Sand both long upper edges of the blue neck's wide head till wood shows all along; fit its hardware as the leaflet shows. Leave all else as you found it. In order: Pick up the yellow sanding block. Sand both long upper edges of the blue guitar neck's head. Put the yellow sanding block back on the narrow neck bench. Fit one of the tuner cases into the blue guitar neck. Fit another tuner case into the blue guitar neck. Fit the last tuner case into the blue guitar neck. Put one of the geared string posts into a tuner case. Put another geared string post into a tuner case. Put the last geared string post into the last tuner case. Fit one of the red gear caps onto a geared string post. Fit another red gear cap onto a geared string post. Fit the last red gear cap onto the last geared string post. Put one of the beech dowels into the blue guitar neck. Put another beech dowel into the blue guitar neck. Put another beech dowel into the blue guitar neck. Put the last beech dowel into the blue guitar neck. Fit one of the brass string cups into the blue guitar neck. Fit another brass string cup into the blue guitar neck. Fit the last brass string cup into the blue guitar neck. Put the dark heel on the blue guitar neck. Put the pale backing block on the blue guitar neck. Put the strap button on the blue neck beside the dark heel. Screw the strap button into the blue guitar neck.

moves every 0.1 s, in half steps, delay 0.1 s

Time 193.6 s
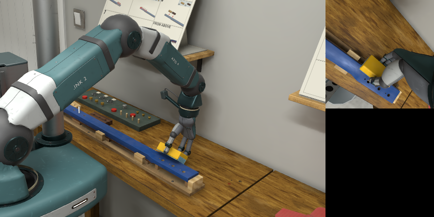C523 R517655515452575454555567550041t520519624i523576625m504576625e479550465

R483510503499496501500
R468508519499492501500
R464508521499492501500
R482508502500498500500
R505508480500504500500
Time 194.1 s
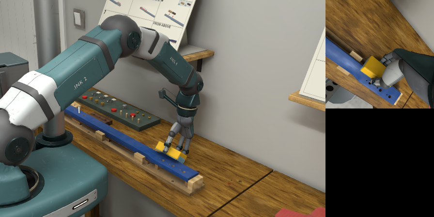C523 R515655518453575453554566552042t517519624i523576625m504577625e477551466

R519508468500506500500
R522510465499506501500
R504510481499502501500
R482508505499496501500
R464508521500492500500
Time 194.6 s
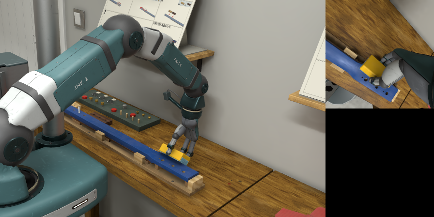C523 R517655515451574454555567550041t518519624i522576625m504576625e479550465

R461508524500492500500
R471508514
hold
R487508499499498501500t506533490
hold
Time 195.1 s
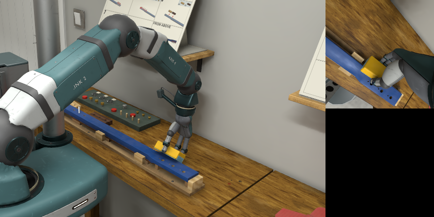C523 R513655519453575453553567552042t515519624i522576625m504577625e477551467

hold
R503498491
R518490484
R537488469
R550490456501498501500
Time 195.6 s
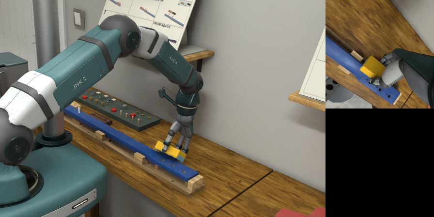C523 R518653515453574452552567553042t518519624i523576626m504577625e478551465

R538502459
R518512473
R501512487
R498504496
hold
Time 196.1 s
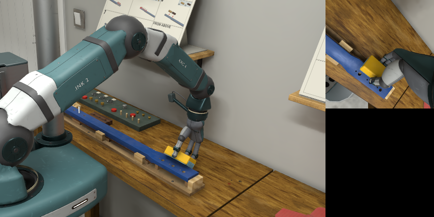C523 R522654510453574452552567553042t519519624i523576625m504576625e481550462

hold
R498502496
R507506484500504500500
R516506474500506500500
R523508467499508501500
R520508467499506501500
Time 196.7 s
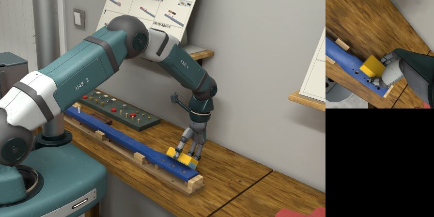C523 R525654507452574454554567551041t521519624i523576625m504576625e483550460

R502508486
R480508506500496500500
R468508519500492500500
R465508520499492501500
R482508505499498501500
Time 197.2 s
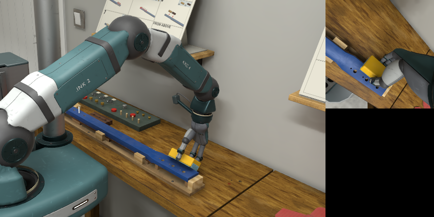C523 R523654509453574453552567553042t517519624i522576625m504576625e482550461

R502508486499504501500
R516508471499506501500
R519508468499506501500
R502508483500502500500
R483508503500496500500
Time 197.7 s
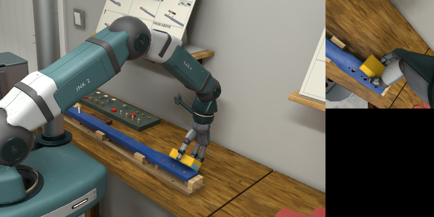C523 R526655506451574454554567551041t522519624i523576625m504575624e484550460

R468508517499492501500t498534489m499489497
R465508520499492501500
R482506505499498501500
R505506483499504501500
R516508471499508501500
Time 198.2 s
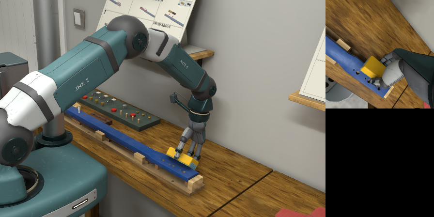C523 R524654508452574453553567552042t518519624i523576625m503577625e482550461

R519508468500508500500
R502510483500502500500
R482508502499496501500
R468508517499492501500
R467508521499492501500
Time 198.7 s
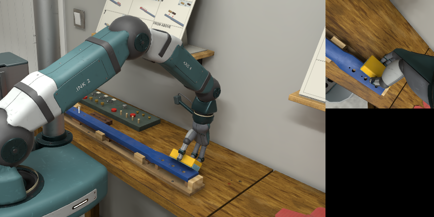C523 R524654508452574453553567552041t516519624i522576625m502577625e483550461

R482508505499496501500
R504508484499504501500
R516508471500506500500
R519508468500506500500
R502508483
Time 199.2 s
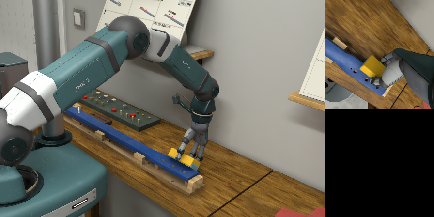C523 R526654506452575454554567551041t520519624i523576625m503576625e483550460

R483508503499498501500
R468508517499492501500
R465508519499492501500
R482508505499498501500
R502508483499504501500
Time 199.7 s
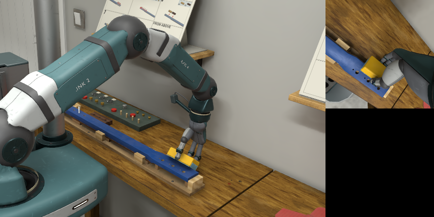C523 R523654509453574453553567552042t515519624i522576625m502577625e482550461

R516508471499506501500
R519508468500506500500
R502510483500502500500
R482508502499496501500
R468508517499492501500
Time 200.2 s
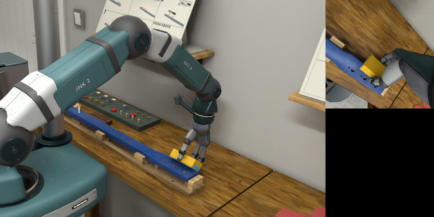C523 R526654506452575454554567551041t518519624i522576625m503576625e483550460

R465508519
R480508503
R502508483499504501500
R516510471499506501500
R519510468499506501500
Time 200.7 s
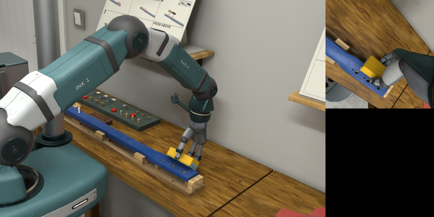C523 R525654507452574454554567551041t519519624i523576625m503577625e483550461

R502508483
R483508503499496501500
R468508517499492501500
R465508519500492500500
R480508503500498500500
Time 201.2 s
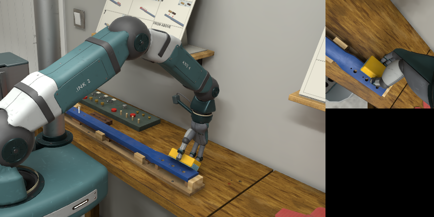C523 R524654508453574453553567553042t516519624i522576625m502577625e482550461

R502508483499504501500
R516508471499506501500
R519508468499506501500
R502508483
R483508503499498501500t500533490i498477494m501488498
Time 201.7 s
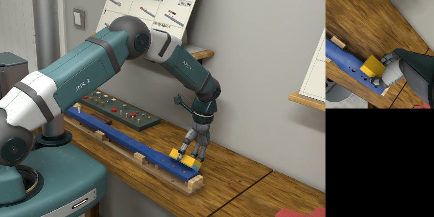C523 R526654506451574454554567551041t519519624i522576625m503576625e484550460

R468508517499492501500
R465508520499492501500
R482508505500498500500
R504508484500504500500
R516508471499506501500
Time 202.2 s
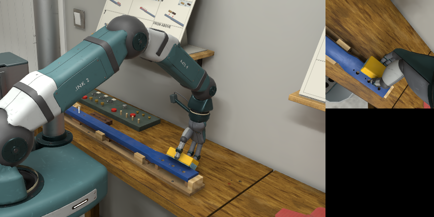C523 R524654508453575453553567552042t517519624i522576625m504577625e482550461

R519508468499506501500
R502508483
R483508503499498501500
R471508516499492501500
R467508518499492501500
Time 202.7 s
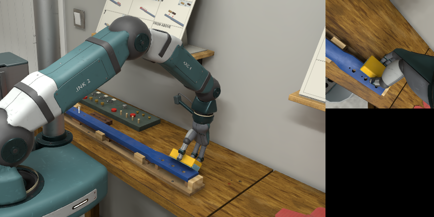C523 R525654507452574453553567552042t517519624i522576625m503576625e483550461

R482508505500498500500
R502508483500504500500t505533490m501487496
R516508471499506501500
R519508468499506501500
R502508483
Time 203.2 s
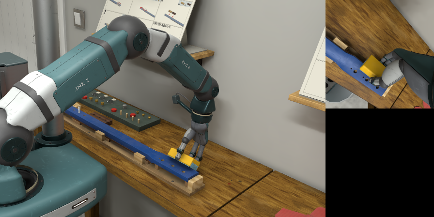C523 R526654506452574454554567551041t521519624i522576625m504575625e483550460

R483508503499498501500
R469508518499492501500
R465508519499492501500
R482506505500498500500
R502508483500504500500
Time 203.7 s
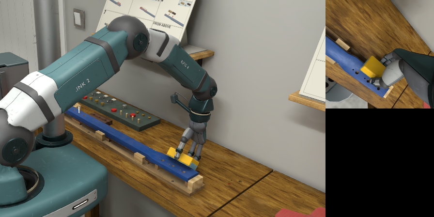C523 R523654509453574453553567553041t517519624i522576625m503576625e482550461

R516508471499506501500
R519508468499506501500
R505508483499502501500t499534489m500489497
R483508503499496501500
R468508517499494501500
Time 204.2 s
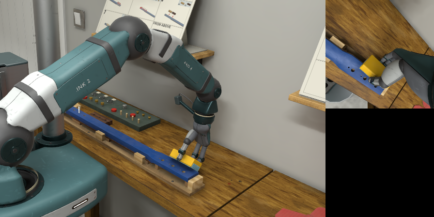C523 R526654506452574454554567551041t520519624i522576625m503575625e483550460

R464508521500492500500
R471508514
hold
R487508499
hold
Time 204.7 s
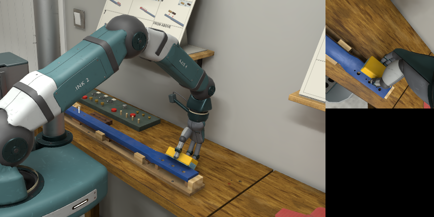C523 R523654509453575453552566553042t515519624i521576625m503577625e481550462

R490508496
R500508489499502501500
R511508477499506501500
R519508468499508501500
R520508467499506501500
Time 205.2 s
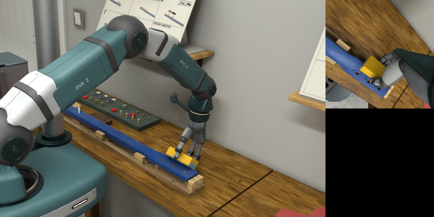C523 R525654507452574454554567551041t519519624i522576625m504576625e483550461

R502508483
R483508503499496501500
R471508516499492501500
R465508519500492500500
R480508506500498500500
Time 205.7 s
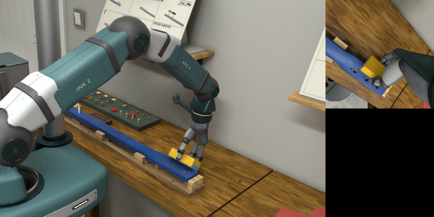C523 R523654508453574453553567553041t516519624i522576625m503577625e482550461

R504508484499504501500
R516508471499506501500t505533490
R519508468499506501500
R502508483
R483508503499496501500t499534489
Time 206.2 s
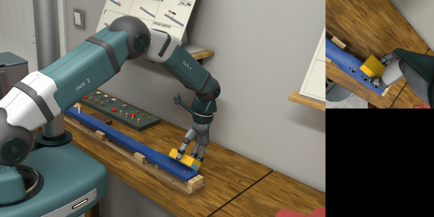C523 R526654506451574454554567551041t521519624i522576625m504575625e483550460

R469508518500492500500
R465508520500492500500
R480508503499498501500
R502508483499504501500
R516508471499506501500
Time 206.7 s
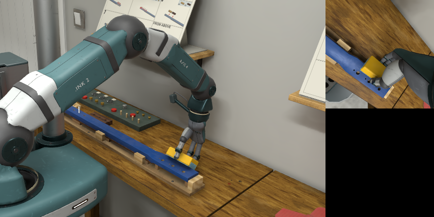C523 R524654508453574453553567552042t518519624i522576625m504577625e482550461

R519508468499506501500
R504508484
R483508503500498500500
R469508518500492500500
R465508520499492501500
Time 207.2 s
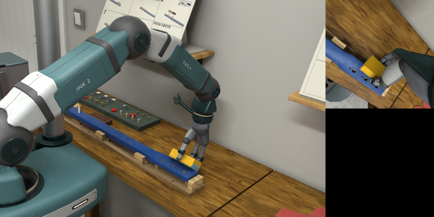C523 R524654508453575453553567553041t516519624i521576625m503576625e482550461

R482508505499498501500
R504508484499504501500
R516508471499506501500
R519508468499506501500
R502508483500502500500
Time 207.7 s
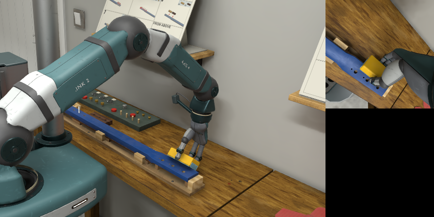C523 R526654506451574454554567551041t520519624i522576625m504576625e483550460

R483508503500496500500
R471508516499494501500
R467508521499492501500
R482506505499498501500
R502506483499504501500
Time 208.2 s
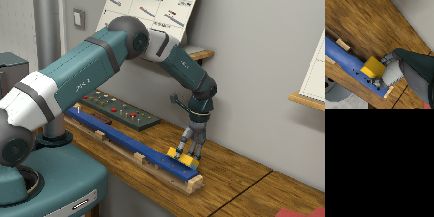C523 R523654509453574453553567552042t517519624i522576625m504577625e482550462

R516508471499506501500
R519508468500506500500
R502508483500502500500
R482508502499498501500
R468508517499494501500t499533490
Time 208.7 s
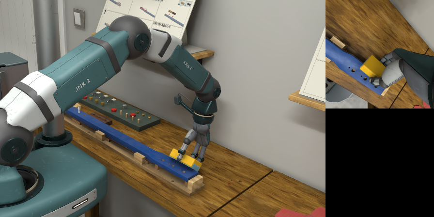C523 R526654506452574454554567551041t518519624i521576625m503576625e483550460

R465508519499492501500
R482508505499496501500
R504508484499502501500
R516508471500506500500
R519508468500508500500
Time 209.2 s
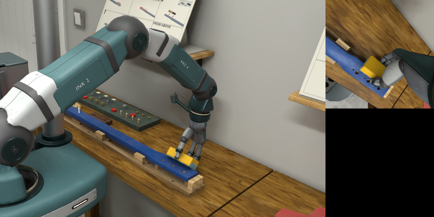C523 R525654507452574453553567552042t518519624i522576625m504576625e483550461

R502508483499504501500
R483508503499496501500
R469508518499492501500
R465508520499492501500
R483508503499498501500t504533490
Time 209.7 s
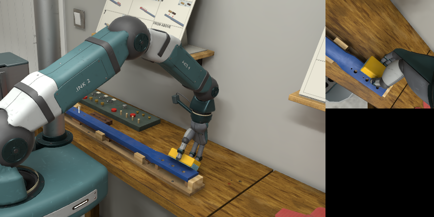C523 R523654509453574452552567553042t516519624i522576625m504577625e482550462

R506506481500504500500
R517508470500506500500
R520508467499508501500
R502508483499502501500
R482508505499496501500
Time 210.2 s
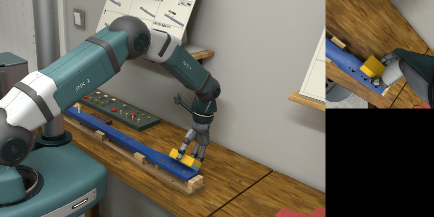C523 R526654506451574454554567551041t520519624i522576625m504576625e483550460

R469508518499492501500
R467508521499492501500
R482508505500498500500
R502508486500504500500
R516508471499508501500
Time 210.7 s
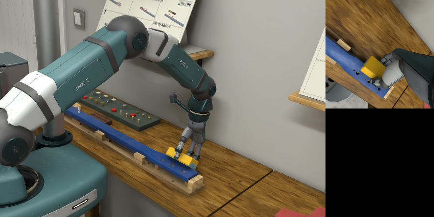C523 R524654508452575453553567552042t518519624i522576625m504576625e482550461

R519508468499506501500
R504508481
R482508502500496500500
R468508517499492501500
R465508519499492501500
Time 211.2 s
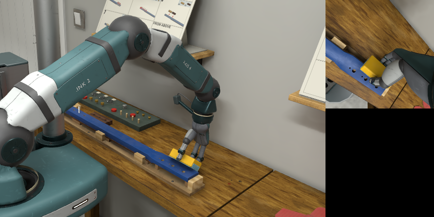C523 R524654508453574453553567553042t517519624i521576625m503576625e483550461

R482508505499498501500
R504508481499504501500
R517508470499506501500
R520508467500508500500
R501508484500502500500
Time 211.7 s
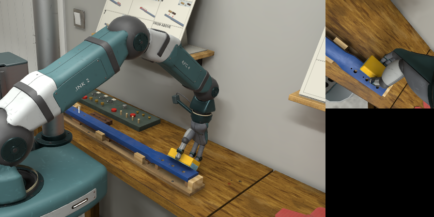C523 R526654506451575455555567551042t520519624i522576625m504576625e483550460

R480508506499496501500
R468508519499492501500
R465508520499492501500
R482508505499498501500
R502508483499504501500
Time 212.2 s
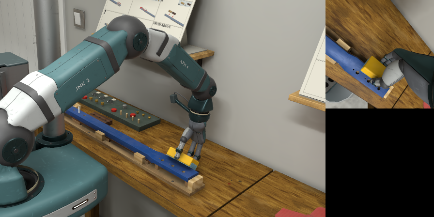C523 R523654509453574453553567552042t516519624i522575625m504577625e482550462

R516508471500508500500
R519508468500508500500
R502508483499502501500
R483508503499496501500
R469508518499492501500
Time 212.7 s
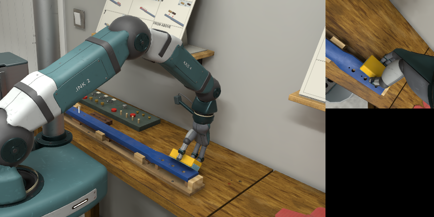C523 R525654507452574454554567552041t518519624i521576625m503576625e483550460

R464508521499492501500
R472508515
R482508505
R487508499500498500500
hold
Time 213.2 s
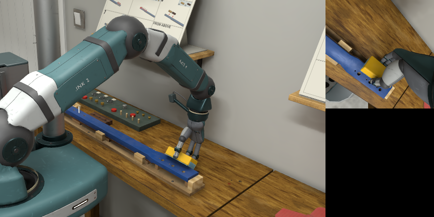C523 R522654510453574452552567553042t515519624i521575625m503577625e481550462

hold
R498498496t506534490m500488497
R512490490
R530488476
R544490465
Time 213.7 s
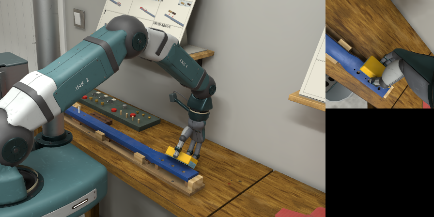C523 R525653508453574452551567553041t519519624i522576625m503576625e482550461

R532504466
R512512478499500501500
R498510490
R498504496t501534489
hold
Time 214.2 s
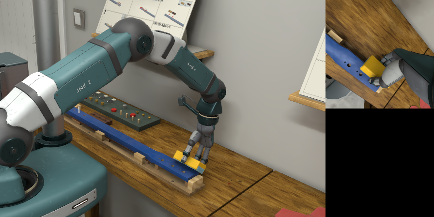C523 R529654503453574452551568553041t519519624i522576625m503576625e485551459

hold
R498504496
R504504490500502500500
R509506481
R513508477500504500500
R512508476500504500500t499534489
R501508487
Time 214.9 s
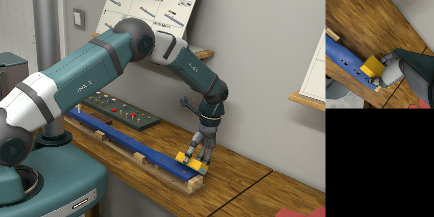C523 R532654501452574453552567553041t520519624i522576625m503575625e486551457

R486508500499498501500
R478508509499496501500
R476508511499496501500
R486510500
R497510489499502501500
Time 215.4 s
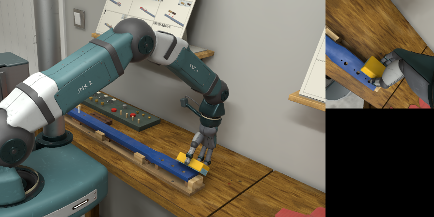C523 R530654502453574452552567553042t515519624i521576625m503577625e486551458

R505508480499504501500
R508508477500504500500
R501508484
R489508498499498501500
R479508508499496501500
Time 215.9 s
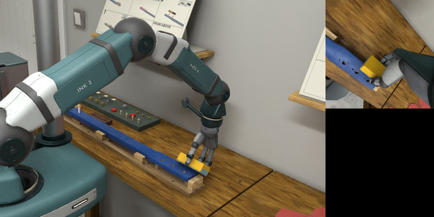C523 R532654501452574453553567553041t518519624i522576625m503576625e486550457

R478508509499496501500
R486508500
R498508487499502501500
R506508481499504501500
R508508480499504501500
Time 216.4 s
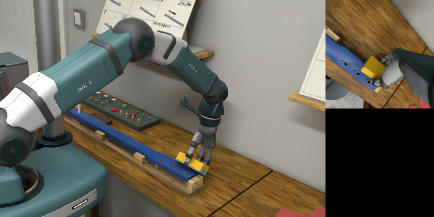C523 R531654501452574453552567553042t517519624i522576625m503577625e486551458

R500508486
R489508498500498500500
R479508508500496500500
R475508509499496501500
R483508501
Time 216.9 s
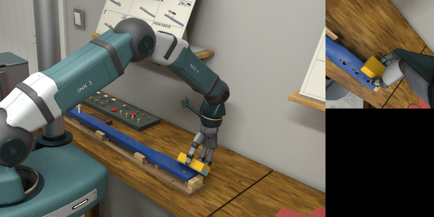C523 R531654501453575453552567553042t515519624i521576625m503577625e486550458

R498508487499502501500t505533490
R505508480
R506508479499504501500
R500510486499502501500
R489508498499498501500
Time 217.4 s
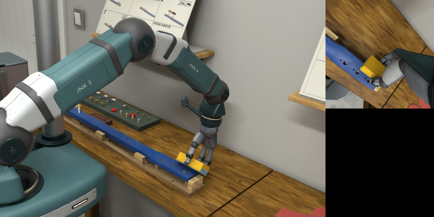C523 R532654500452574453553567552041t519519624i522576625m503576625e486551457

R479508508
R475510509499496501500
R484508499500498500500
R497508489500502500500
R505508480499504501500t502533490m502488497
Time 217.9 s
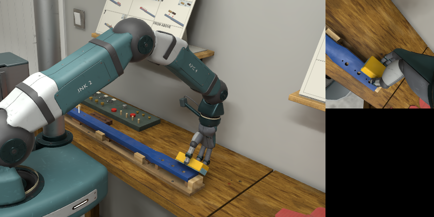C523 R531654501453575453552567553042t517519624i522576625m503576625e486550458

R508508477499504501500
R500508486499502501500
R489508498499498501500
R479510508499496501500
R476510508499496501500
